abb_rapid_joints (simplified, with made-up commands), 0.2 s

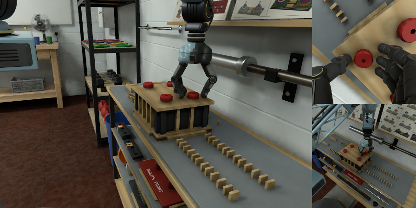R joints 41 45 37 111 -46 37 -110, 676 -152 159, 1 0 -100, -71 71 -1, 54, tips 0 -39 176, 30 37 178, 0 38 178, -30 38 178. Torso joints 584. Camera 180 -800 389, 44 83 -33, 88 -47 1
MoveAbsJ [40.9,45.4,36.7,111.3,-45.8,37.2,-109.6], v10, fine, tool0;
g_MoveTo 53.7;
Set_thumb [0.0,-39.4,175.9];
Set_index [30.3,37.2,177.9];
Set_middle [0.0,37.6,178.5];
Set_ring [-30.3,37.8,177.9];
Set_torso [584.2];

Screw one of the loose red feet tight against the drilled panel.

MoveAbsJ [45.0,47.9,42.3,111.1,-51.0,40.3,-130.9], v150, fine, tool0;
g_MoveTo 52.1;
Set_thumb [0.0,-37.2,175.9];
Set_index [30.3,35.7,177.8];
Set_middle [0.0,35.7,178.5];
Set_ring [-30.3,36.3,177.9];
